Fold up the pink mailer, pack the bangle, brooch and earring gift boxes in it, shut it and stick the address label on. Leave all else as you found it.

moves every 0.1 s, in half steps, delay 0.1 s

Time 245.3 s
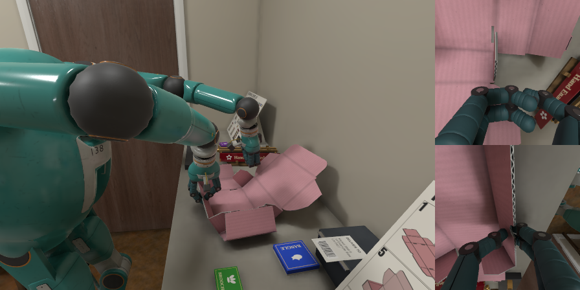C519 R488594399494595531402500481000t500493644i512505647m488509647e470508316 L531586435512597521473482595000t500531629i512521597m488521593e462517462

R494506498498504502500 L498502496500502500500
R488506495498506502500 L498504492500506500500
R482506495500506502500e498492496 L497506488500508500500
R480506493500508502500 L495506482500510500500
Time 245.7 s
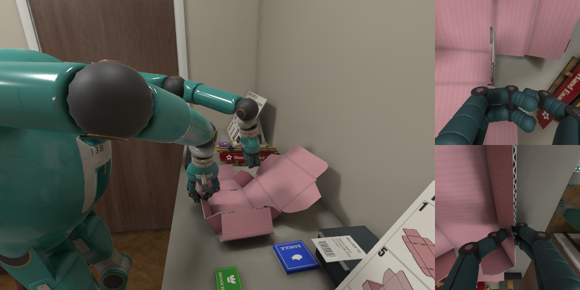C519 R487594399495595531401500483000t500493644i512505647m488509647e470508316 L531587434512597521475482595000t500531629i512521597m488521593e462518462

R478506493500508502500 L495506480500510500500
R476506493500508502500 L495508482500510502500
R480506493498508502500 L497506488500508500500
R486506495 L498502492500504500500
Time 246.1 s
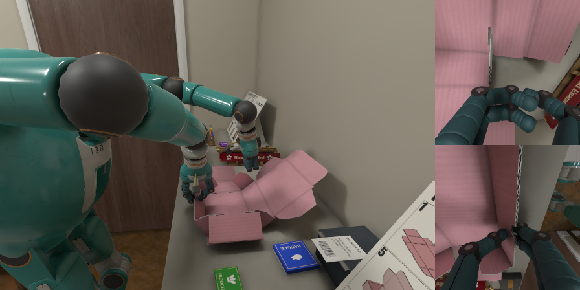C519 R483594398497595531401500488000t500493644i512505647m488508647e469506314 L530588430513597520482482597000t500531629i512521597m488521593e462518461

hold
L500500498
hold
hold
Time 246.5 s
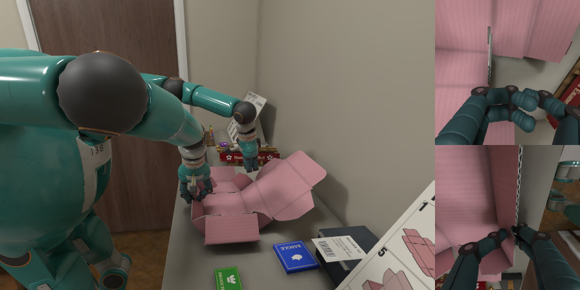C519 R482594397497595531401500490000t500493644i512505647m488508647e469506314 L530589429514597520483482597000t500531629i512521597m488521593e462519460

hold
hold
L500498500
hold
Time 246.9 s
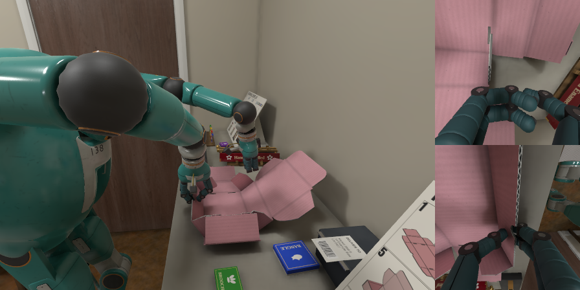C519 R482594397497595531401500490000t500493644i512505647m488508647e469506314 L530589429514597520483482597000t500531629i512521597m488521593e462519460

hold
hold
L507516488500508500500
L511530481500514500500
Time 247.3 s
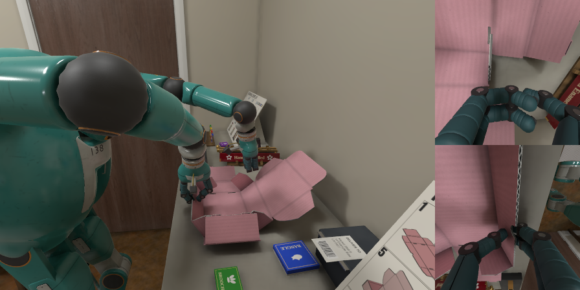C519 R482594397497595531401500490000t500493644i512505647m488508647e469506314 L530589429514597520484482597000t500531629i512521597m488521593e462519461

L499528482
L486516493
L476508499
Ri500478487m500467477 L468504498e502492536
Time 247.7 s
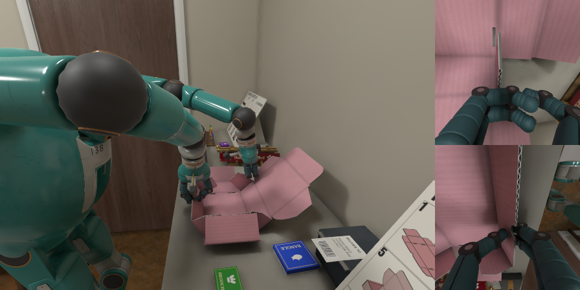C519 R482594397497595531401500490000t500493644i512505647m488508647e469506314 L529593426515597519489482598000t500531629i512522595m488521593e462521458

L462504496
L464506496
L476506499500500500500
hold
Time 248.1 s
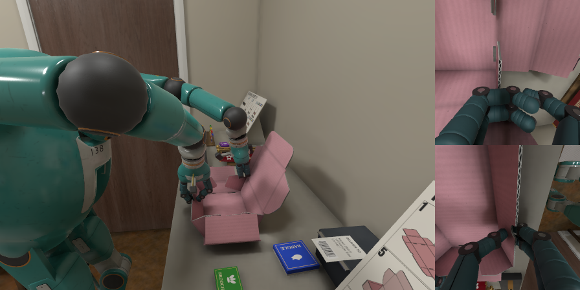C519 R482594397497595531401500490000t500493644i512505647m488508646e469506314 L522592425515597519489483598000t500531629i512522594m488522593e462519465

hold
hold
hold
hold
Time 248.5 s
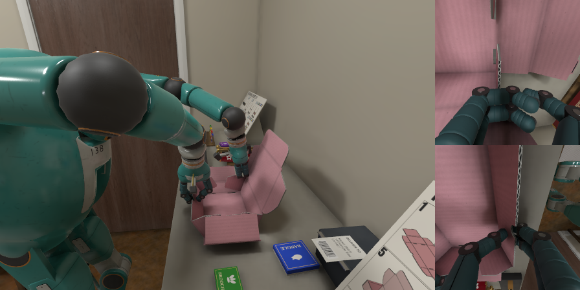C519 R482594397497595531401500490000t500493644i512505647m488508646e469506314 L522592425515597519490483598000t500531629i512522595m488522593e462519466

hold
hold
hold
hold
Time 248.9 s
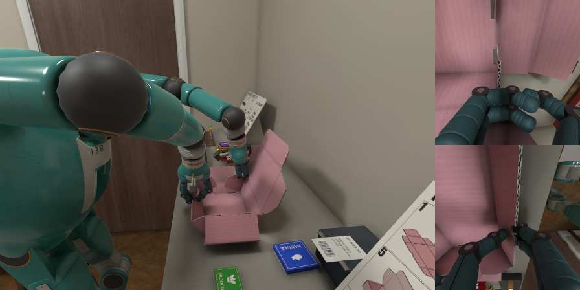C519 R482594397497595531401500490000t500493644i512505647m488508646e469506314 L522592425515597519490483598000t500531629i512522595m488522593e462519466

R496506498
L498506500
hold
hold
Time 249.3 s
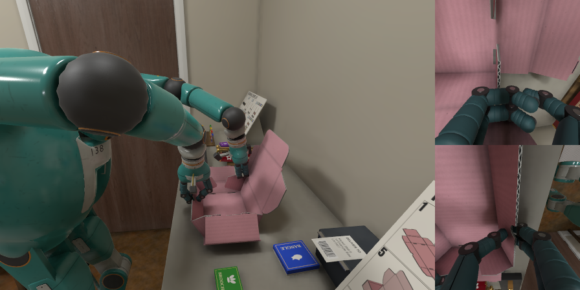C519 R482594397497595531401500490000t500493644i512505647m488508646e469506314 L522592425515597519490483598000t500531629i512522595m488522593e462519466

Rt500519491m500467476
hold
hold
hold
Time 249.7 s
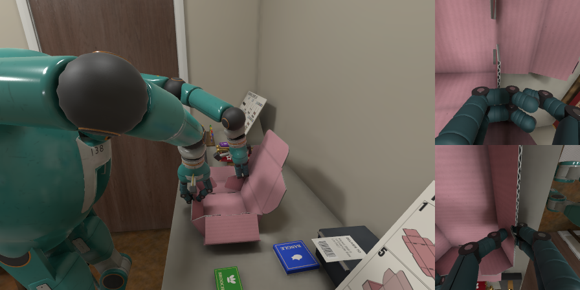C519 R482594397497595531401500490000t500493644i512505647m488508646e469506314 L522593425515597519490483598000t500531629i512522595m488522593e462520466

hold
hold
hold
hold
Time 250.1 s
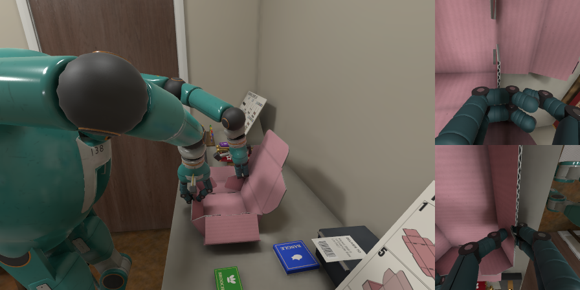C519 R482594397497595531401500490000t500493644i512505647m488508646e469506314 L522593425515597519490483598000t500531629i512522595m488522593e462520466

hold
hold
hold
hold
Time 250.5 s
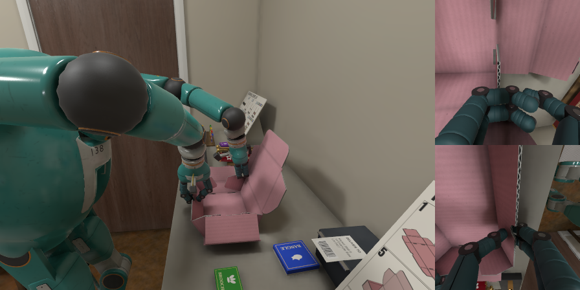C519 R482594397497595531401500490000t500493644i512505647m488508646e469506314 L522593425515597519490483598000t500531629i512522596m488522593e462520466

hold
hold
L484508499
L470510497
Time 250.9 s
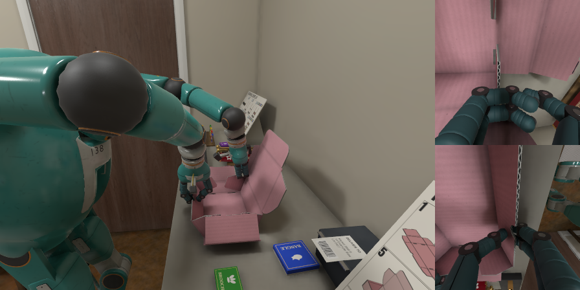C519 R482594397497595531401500490000t500493644i512505647m488508646e469506314 L521593425515597519490483598000t500531629i512522596m488521593e462520466

L466514496
L470518497
L474520499
L478520499
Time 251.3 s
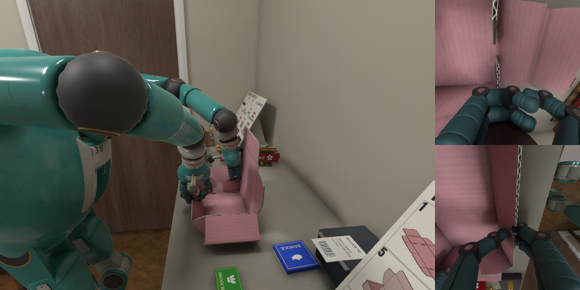C519 R482594397497595531401501490000t500493644i512505647m488508646e469506314 L515594424515597518490483598000t500531629i512522595m488521593e461520470

hold
L490516502
hold
hold
